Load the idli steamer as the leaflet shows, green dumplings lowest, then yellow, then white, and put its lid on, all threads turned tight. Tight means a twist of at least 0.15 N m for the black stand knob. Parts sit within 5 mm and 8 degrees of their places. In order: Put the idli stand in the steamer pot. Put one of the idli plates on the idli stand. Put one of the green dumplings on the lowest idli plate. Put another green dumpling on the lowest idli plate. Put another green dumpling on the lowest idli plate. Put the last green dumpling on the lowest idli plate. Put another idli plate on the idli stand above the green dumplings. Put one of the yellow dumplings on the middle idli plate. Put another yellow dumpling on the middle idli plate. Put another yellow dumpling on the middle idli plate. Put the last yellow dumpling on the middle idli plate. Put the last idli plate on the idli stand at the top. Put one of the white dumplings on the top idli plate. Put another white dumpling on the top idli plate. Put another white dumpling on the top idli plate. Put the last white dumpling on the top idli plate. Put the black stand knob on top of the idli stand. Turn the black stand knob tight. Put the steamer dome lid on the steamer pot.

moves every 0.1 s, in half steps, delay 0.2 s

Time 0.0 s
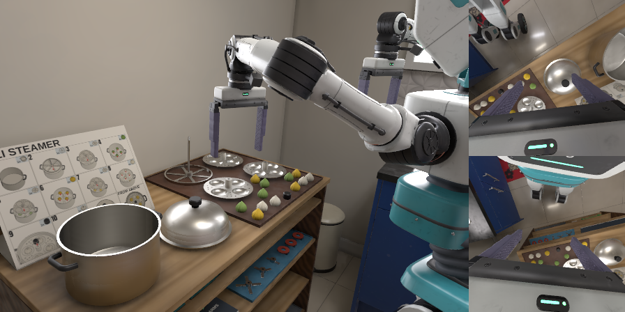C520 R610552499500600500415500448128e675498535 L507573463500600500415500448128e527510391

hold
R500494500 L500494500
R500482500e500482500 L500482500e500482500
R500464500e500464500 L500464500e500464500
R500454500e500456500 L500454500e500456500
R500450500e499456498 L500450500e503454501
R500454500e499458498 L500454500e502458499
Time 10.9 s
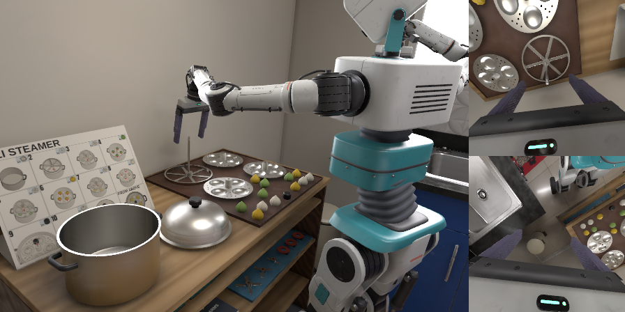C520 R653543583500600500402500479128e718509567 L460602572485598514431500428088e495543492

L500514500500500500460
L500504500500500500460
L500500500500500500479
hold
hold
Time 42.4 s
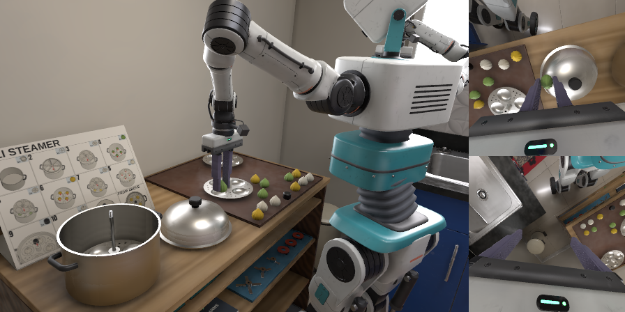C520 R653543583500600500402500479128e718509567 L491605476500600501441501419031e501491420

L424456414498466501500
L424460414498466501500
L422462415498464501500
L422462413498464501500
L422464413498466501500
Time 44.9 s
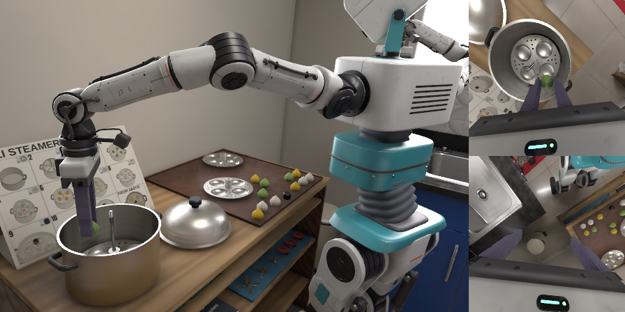C520 R653543583500600500402500479128e718509567 L428608405500600501520500402031e498512409

L498586501
L500572500
L502552499498500501500
L500532500
L499514498
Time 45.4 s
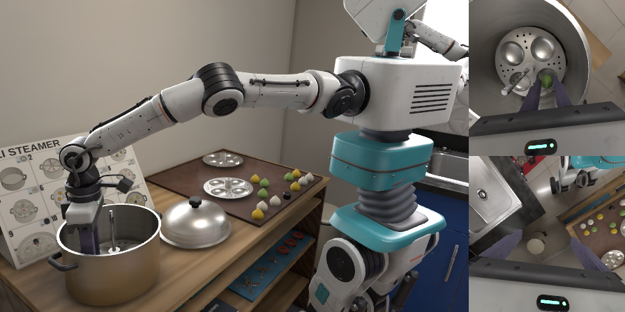C520 R653543583500600500402500479128e718509567 L428627405500600500520500402031e494525412

hold
hold
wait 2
L501500502500500500515
hold
hold
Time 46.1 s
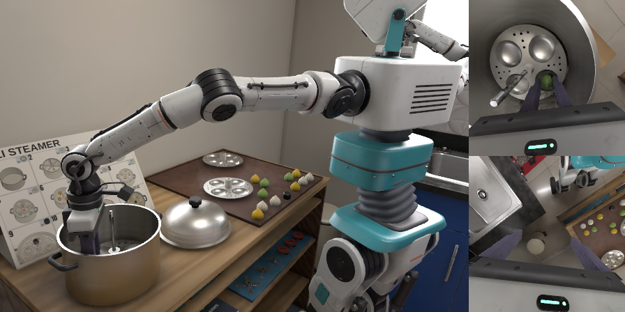C520 R653543583500600500402500479128e718509567 L428629405500600500520500402031e494526412

hold
hold
hold
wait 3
Le502506493
hold
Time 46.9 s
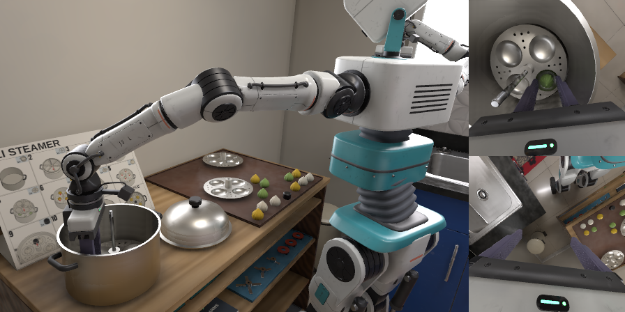C520 R653543583500600500402500479128e718509567 L428629405500600500520500402046e494526412

hold
Re501500502 Le502506495
hold
hold
Re500500500 Le504508494
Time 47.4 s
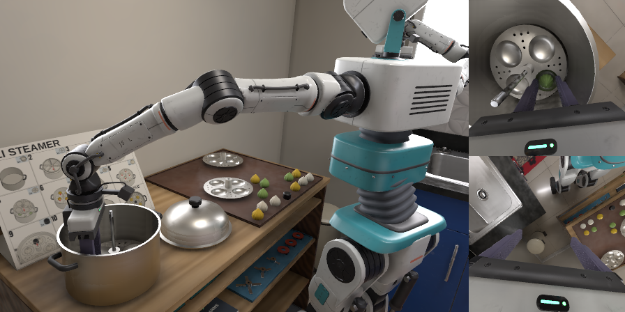C520 R653543583500600500402500479128e718510567 L428629405500600500520500402046e495527411

hold
L498498501
Re502500499 Le502506495
L498496501
L499478503
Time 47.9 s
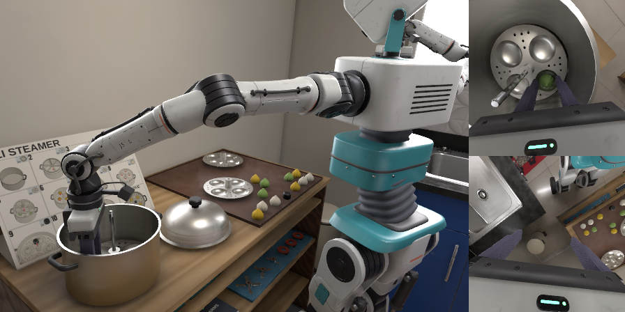C520 R653543583500600500402500479128e718510567 L428629405500600500520500402046e496529409

L502454499
L501424502e524488464
L499400504500502500500e529484467
L501386510500506500500
L504380518500510500500
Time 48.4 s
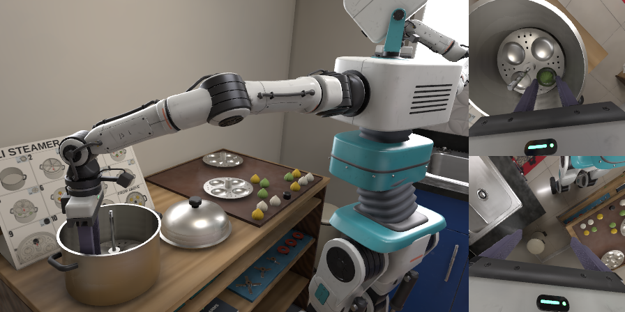C520 R653543583500600500402500479128e718510567 L428613406500600500519500402046e501526403

L502380531502512499500
L502384544501514497500
L504394560499516498500
L508406578499518498500
L508422597499518498500
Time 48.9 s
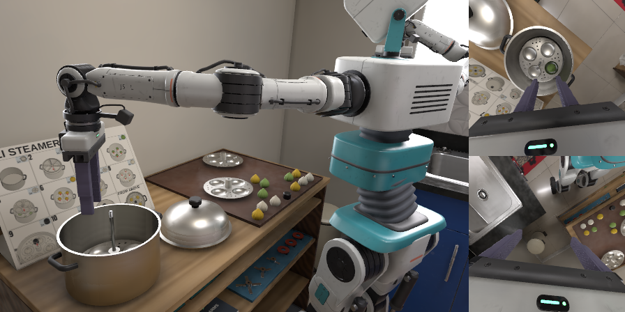C520 R653543583500600500402500479128e718510567 L429581415499600500508500400046e502522401

L508440609500518500500
L511460619502520499500
L515476624501520497500
L526492624499520498500
L537502621500522500500
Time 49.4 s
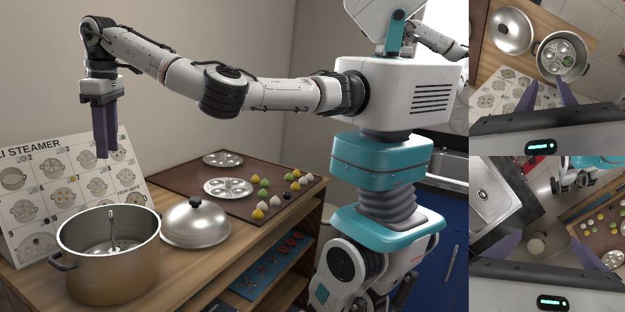C520 R653543583500600500402500479128e718510567 L431566441499600500492500400046e494526413

L553510611502522499500
L565516605502522499500
L573524597502522499500
L582530592501522497500
L588534584501522497500
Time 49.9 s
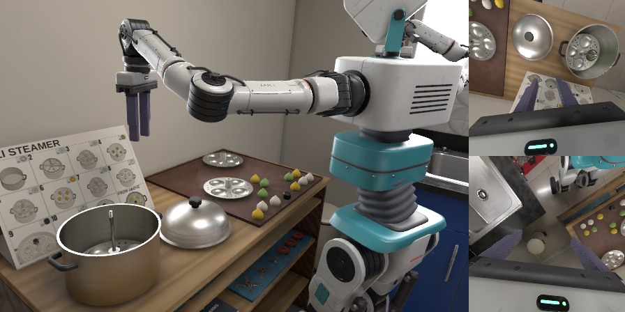C520 R653543583500600500402500479128e718510567 L444568473499600499472499404046e490529420

L592538576501522497500e492506513
L598542570501522497500e493506515
L599542566501520497500e491508522
L601544561501520497500
L602546558501520497500
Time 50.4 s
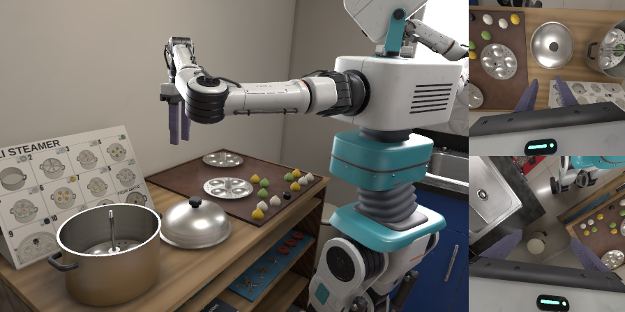C520 R653543583500600500402500479128e718510567 L469578494499600499452499412046e487531426

L604550556501520497500
L603552554501520497500
L600552552501518497500
L600554550499518498500
L598556551500516500500
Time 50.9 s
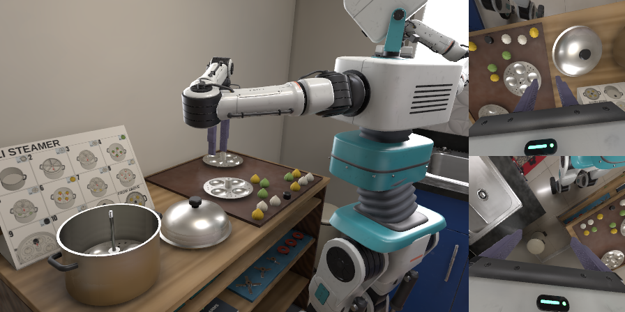C520 R653543583500600500402500479128e718510567 L497591510499600500437499423046e484539440

L597560549502514499500e506542578
L592568547501514497500e513546576
L585574545502514499500e521550575
L572576537502512499500e525548561
L554574528502508499500e522542541
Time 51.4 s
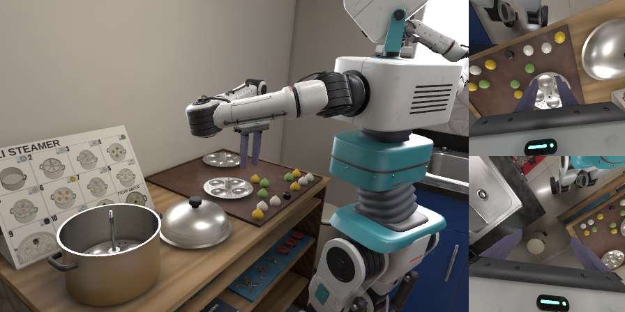C520 R653543583500600500402500479128e718510567 L524609524500600499426499433046e487552462

L531560517
L513542506
L505522502
L500506500
hold
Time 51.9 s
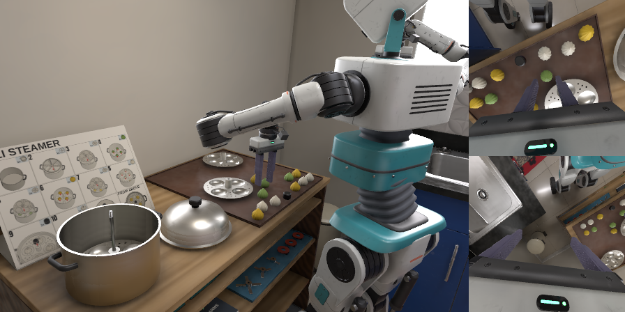C520 R653543583500600500402500479128e718510567 L534625529500600500423500436046e491560468

hold
hold
hold
L501522502
L501544502
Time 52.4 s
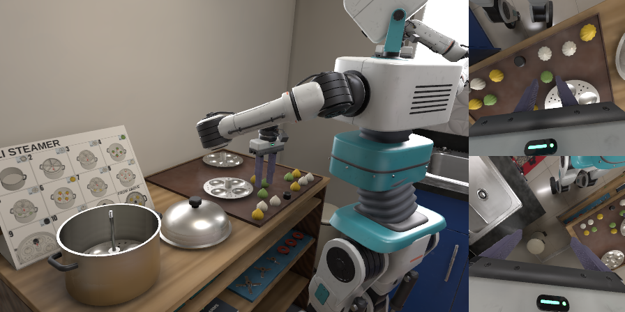C520 R653543583500600500402500479128e718510567 L534625529500600500423500436046e491560468

L500548500
L500540500500502500500
L500524500
hold
hold
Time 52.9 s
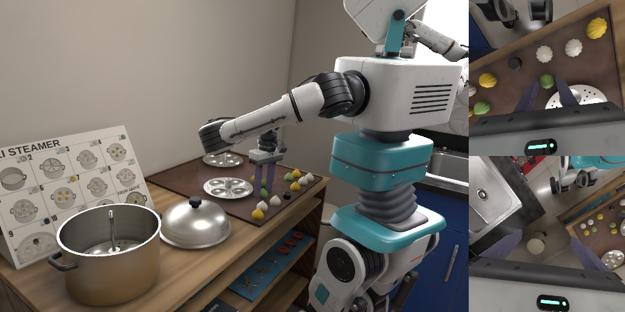C520 R653543583500600500402500479128e718510567 L534635530500600500422500437046e493564467

hold
L500500500500500500497
L500500500500500500496
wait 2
L500500500500500500497
hold
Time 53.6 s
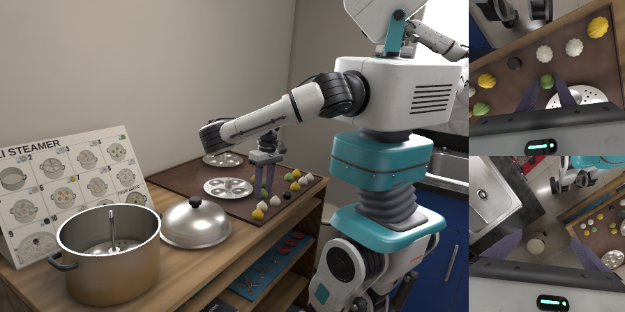C520 R653543583500600500402500479128e718510567 L534635530500600500422500437042e493564467

L500500500500500500497
hold
L500500500500500500497
hold
L500490500
L500474500500500500497
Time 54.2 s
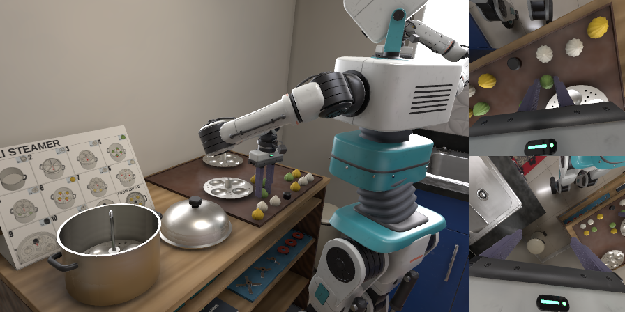C520 R653543583500600500402500479128e718510567 L534635530500600500422500437035e493564467

L494454494500498500500
L484436484
L463428466500494500500
L438434443500490500497
L422446427497486499496
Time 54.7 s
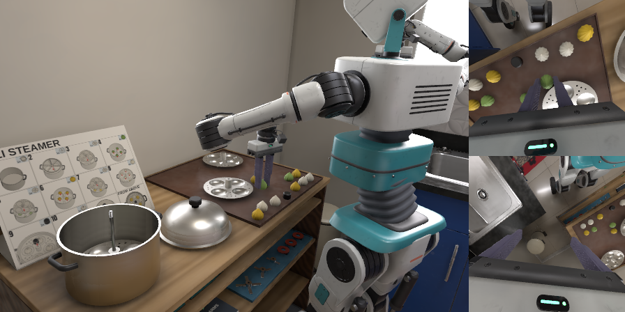C520 R653543584500600500402500479128e718510567 L530622526500600501424500435033e489558463

L416456421497482499508e483434389
L415464419498480501508
L413468418500480500500
L410470417500478500500
L410472415498476501500
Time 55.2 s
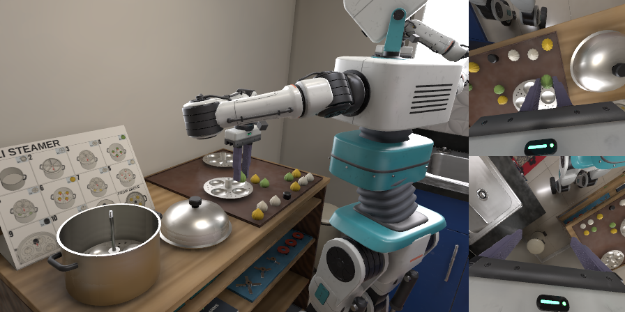C520 R653543583500600500402500479128e718510567 L507609504500600501436501423031e486540431

L411474414498474501500
L410472417498474501500
L410472417498474501500
L410472417498474501500e541460446
L410472417499474503500e536472458
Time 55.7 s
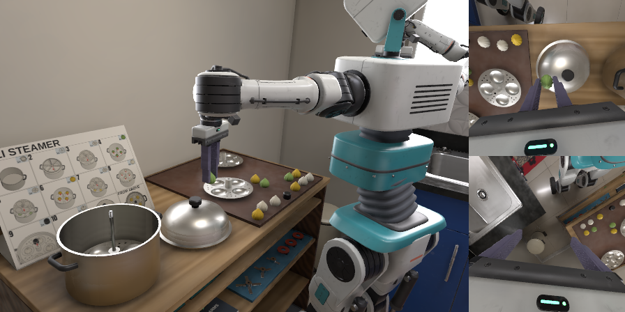C520 R653543583500600500402500479128e718510567 L483601480501600500456500410031e497522408

L410472417499474503500
L412474416498474501500
L412474416500474500500
L410474417501476502500
L410474417499478503500
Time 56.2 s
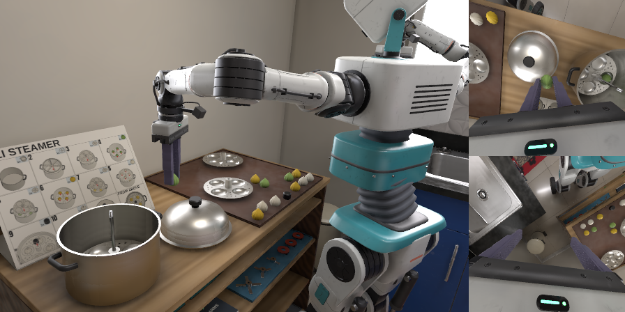C520 R653543583500600500402500479128e718510567 L458594457501600501480501402031e505516399

L410476415498480501500
L410480415498482501500
L414490422499484503500
L420500428497488503500
L439512445496492501500
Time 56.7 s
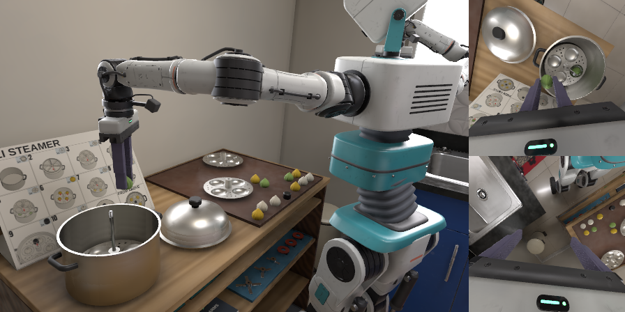C520 R653543583500600500402500479128e718510567 L431588431500600501500501400031e502518403

L464524468
L482522485
L494512496
hold
hold
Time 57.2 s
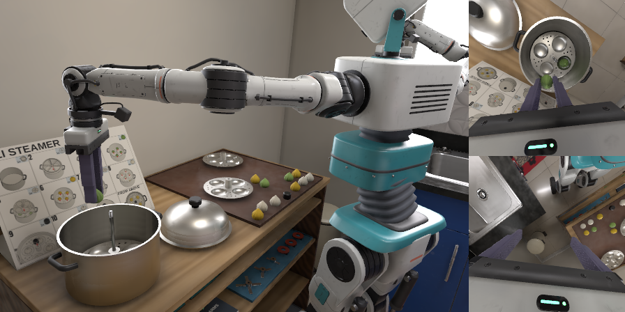C520 R653543583500600500402500479128e718510567 L424592425500600500503500400031e497522408

hold
L500518500
L500542500
L500566500
L500584500
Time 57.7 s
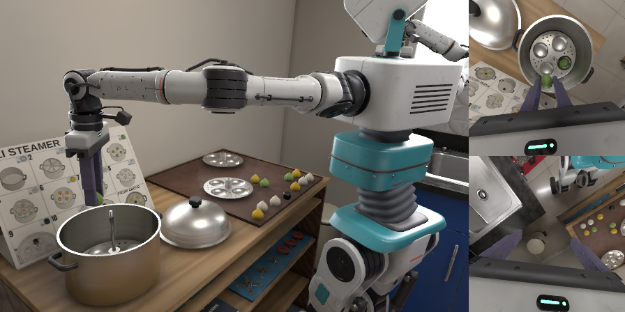C520 R653543583500600500402500479128e718510567 L424598425500600500502500400031e497523408

L502594499
L500594500
L500586500
L500572500
L500550500
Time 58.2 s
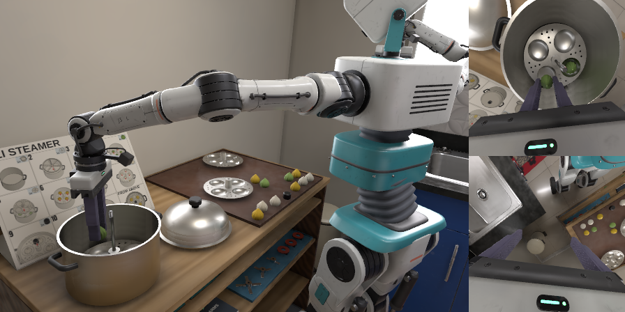C520 R653543583500600500402500479128e718510567 L424621425500600500502500400031e494528413

L500532500
L500514500
hold
hold
L500500500500500500515
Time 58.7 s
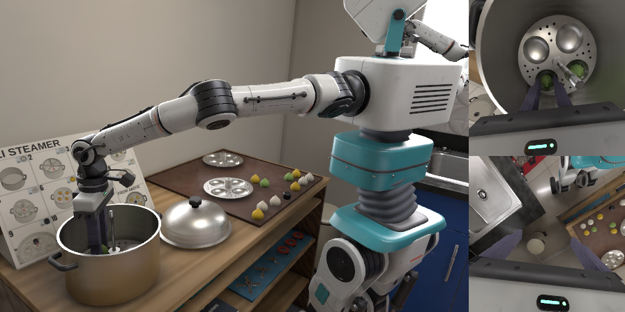C520 R653543583500600500402500479128e718510567 L424629425500600500502500400031e492531415

hold
hold
hold
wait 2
L500496500
L500476500
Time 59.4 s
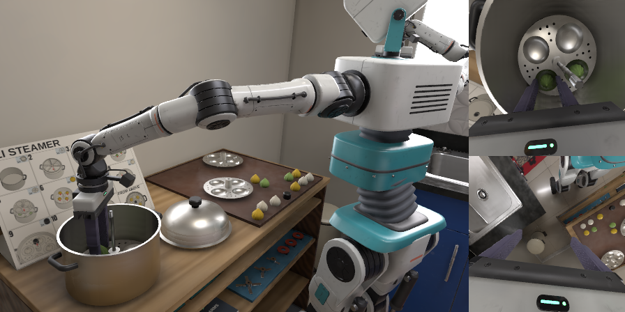C520 R653543583500600500402500479128e718510567 L424629425500600500502500400046e492531415

L500452500
L503420501
L504396507502504499500
L510382516502508499500
L516380528500512500500e520482472
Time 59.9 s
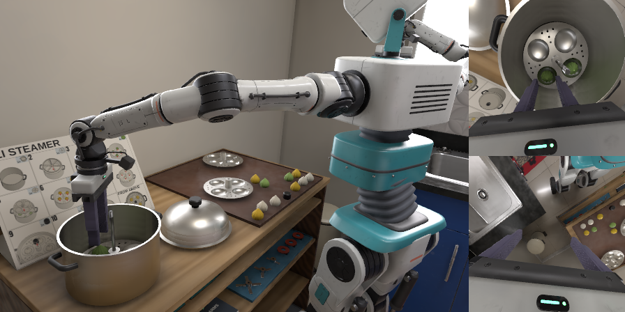C520 R653543583500600500402500479128e718510567 L425612425500600500501500400046e496525410

L526388546500514500500e514486480
L536400562499516498500e509486490
L548418579499518498500e501496497
L556436595501518497500
L561458604501520497500
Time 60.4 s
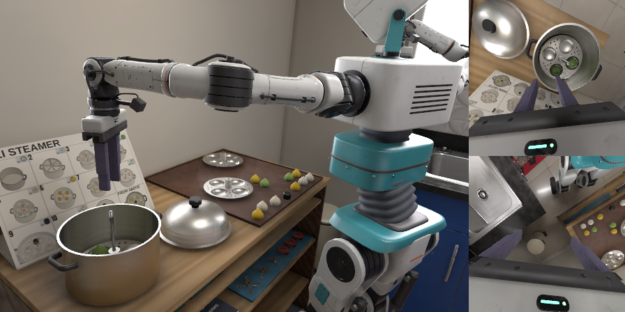C520 R653543583500600500402500479128e718510567 L434581442499600500486500401046e500520405

L567478608499522498500
L572494611501522497500
L576502605502522499500
L581510601502524499500
L582518599501524497500
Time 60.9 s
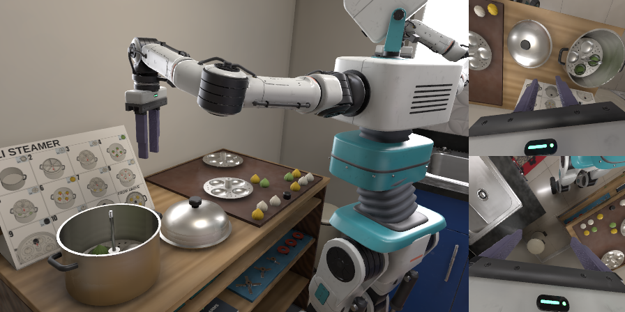C520 R653543583500600500402500479128e718510567 L454577471499600499466499406046e496523409

L584526596501524497500
L585530594501524497500
L588534590501524497500
L589536588501524497500
L589540586499524498500
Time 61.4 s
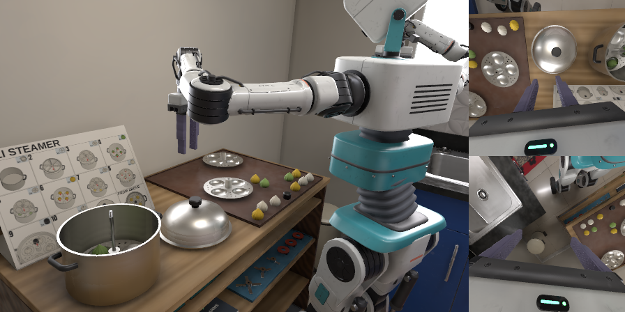C520 R653543583500600500402500479128e718510567 L477585497500600500445499417046e489532423

L588542584500524500500e482542584
L587544582502524499500
L589544580502522499500
L589548580501520497500
L589548580502520499500
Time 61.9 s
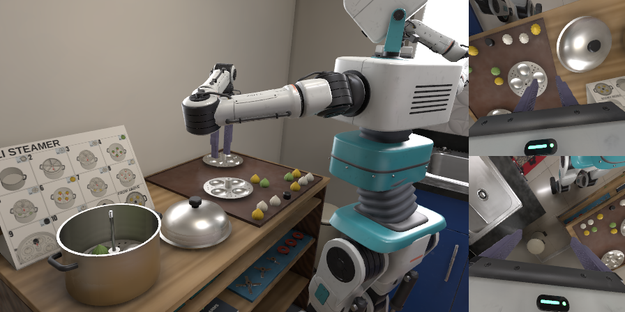C520 R653543583500600500402500479128e718510567 L499596518499600499429499429046e485545447

L588550578502520499500
L588552578500518500500
L585554577500516500500
L583556575502514499500e540530586
L576558567502512499500
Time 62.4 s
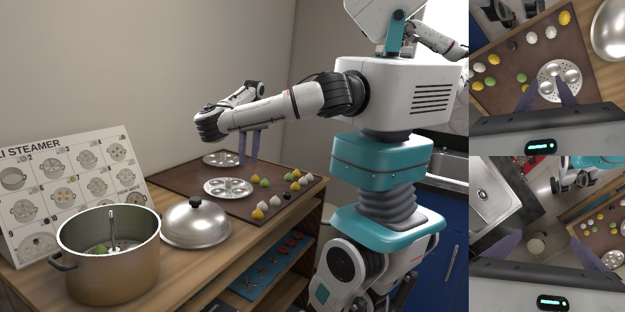C520 R653543583500600500402500479128e718510567 L526612542500600499417499444046e492557475

L562556557502510499500
L540550537502506499500
L521538518
L509520508
L501506502502500499500
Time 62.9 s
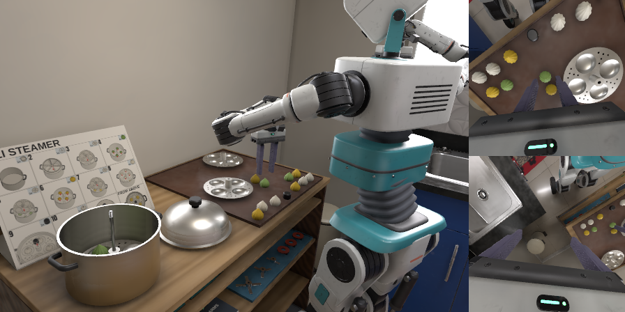C520 R653543583500600500402500479128e718510567 L538625553500600499414499449046e501564489

hold
hold
hold
hold
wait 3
L498522501
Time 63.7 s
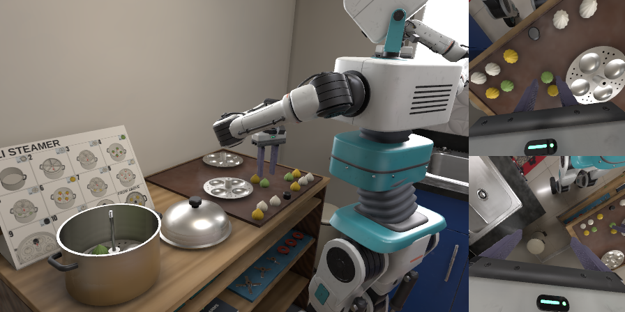C520 R653543583500600500402500479128e718510567 L538625553500600500414500450046e501564488

L496544501
L498548501
L500540500
L500524500
L500508500
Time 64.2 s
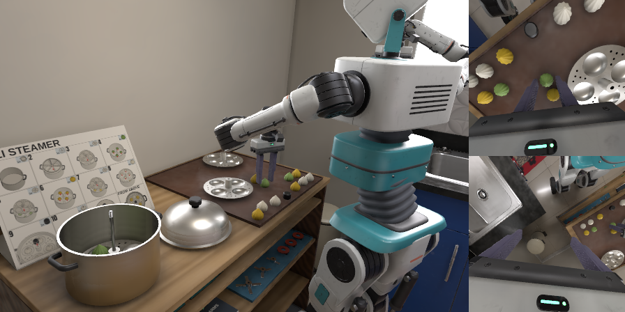C520 R653543583500600500402500479128e718510567 L538634553500600500414500450046e503568487

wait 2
L500500500500500500497
L500500500500500500496
hold
L500500500500500500497
hold
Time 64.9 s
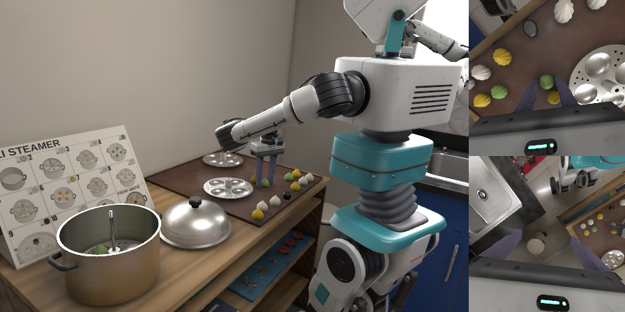C520 R653543583500600500402500479128e718510567 L538635553500600500414500450042e503568487

L500500500500500500497
hold
hold
L500490500500500500497
L500474500
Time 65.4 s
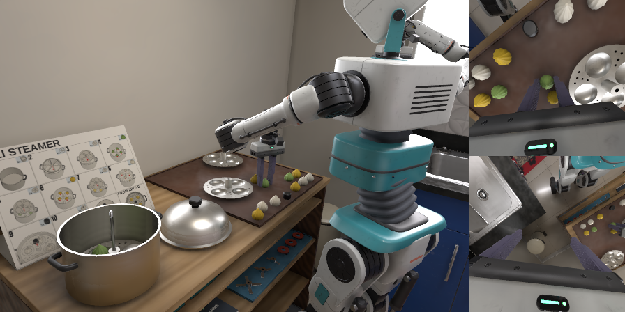C520 R653543583500600500402500479128e718510567 L538635553500600500414500450037e503568487

L493458492
L483452474
L468452450500498500497
L451454424500496500496
L440460406499494498508e448466404
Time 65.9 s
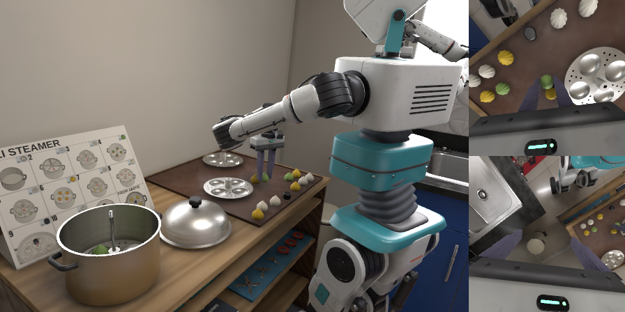C520 R653543583500600500402500479128e718510567 L535626549500600500414500449034e498564482

L435464397497492499508
L435468395498492501500
L434470394498490501500
L434470394497490499500
L434472394497490499500
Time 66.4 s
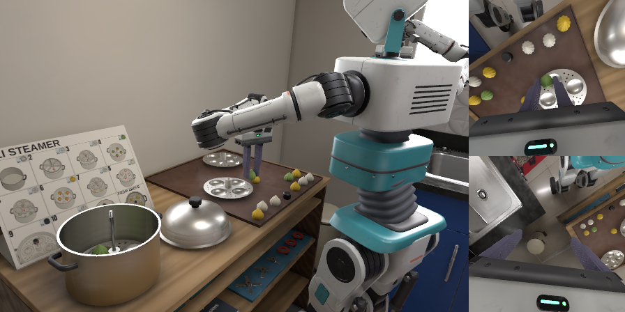C520 R653543583500600500402500479128e718510567 L518615523500600501417500444032e487553451

L434472394498488501500
L433470396498488501500
L433470396498488501508
L432470394500488500500
L432470394500488500500
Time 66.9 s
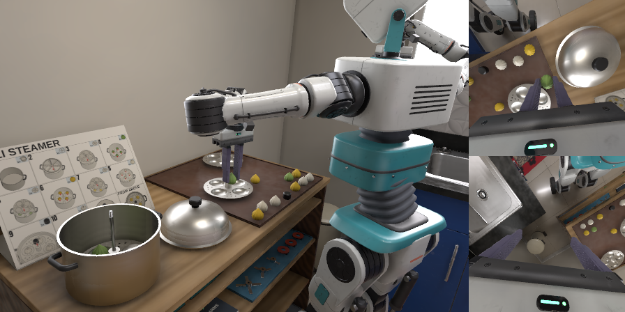C520 R653543583500600500402500479128e718510567 L500607493500600500424500435032e492530416

L432470394498486501500e570422425
L432470394498486501500e570440438
L432470394498488501500e565452450
L434472394498488501500
L435472395498488501500
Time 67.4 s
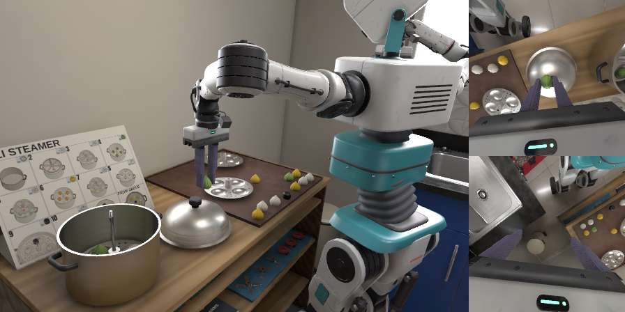C520 R653543583500600500402500479128e718510567 L482599464500600501432501426031e511509396

L433470396498490501500
L432472394498492501500
L432476394498492501500
L434478394498492501500
L435486397498492501500
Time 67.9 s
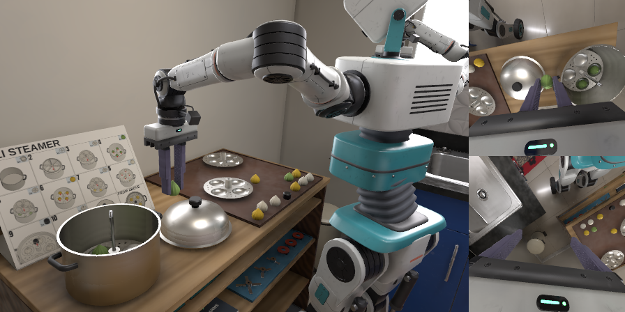C520 R653543583500600500402500479128e718510567 L463591435500600500440501420031e521504390

L440498406498494501500
L452510428499496503500
L471522457
L487520481
L496510495
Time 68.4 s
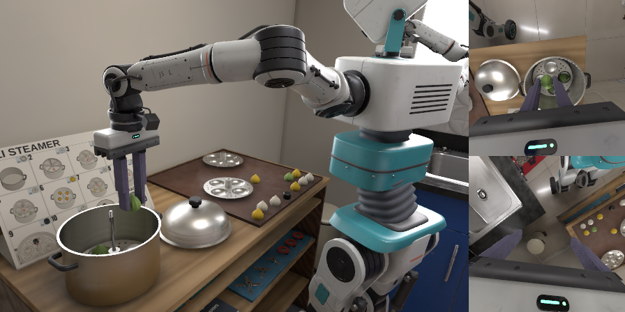C520 R653543583500600500402500479128e718510567 L448590410500600501445501416031e519507391

hold
hold
hold
hold
L501520502
L501542502
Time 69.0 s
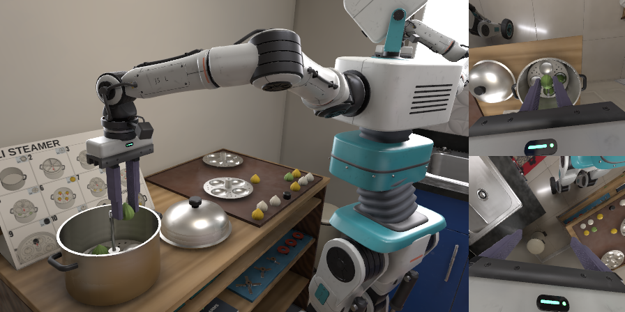C520 R653543583500600500402500479128e718510567 L447592409500600500445500417031e518507391

L501566502
L502584499
L500594500
L500594500
L500586500
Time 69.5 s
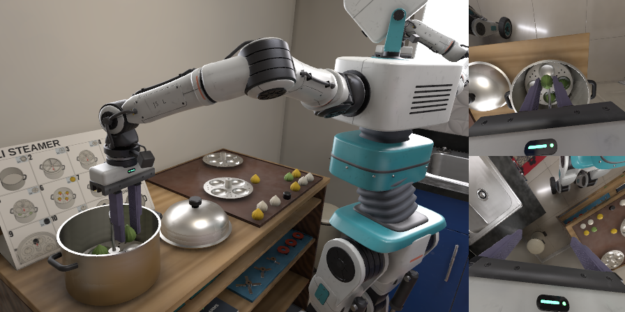C520 R653543583500600500402500479128e718510567 L448611409500600500445500417031e514512393

L500572500
L500550500
L500532500
hold
L500502500
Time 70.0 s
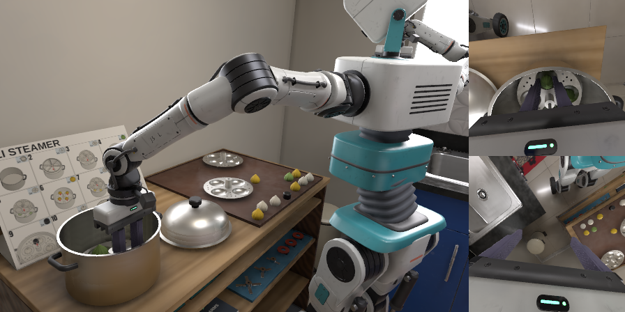C520 R653543583500600500402500479128e718510567 L448629409500600500445500417031e508518396

hold
L502500499
L502500499500500500515
hold
hold
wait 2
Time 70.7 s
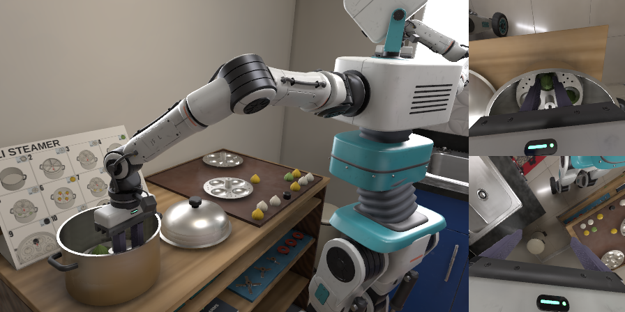C520 R653543583500600500402500479128e718510567 L448629409500600500445500417039e508518396

hold
L500496500
L500478500
L500454500
L501422502
L502396506499502498500e535474478
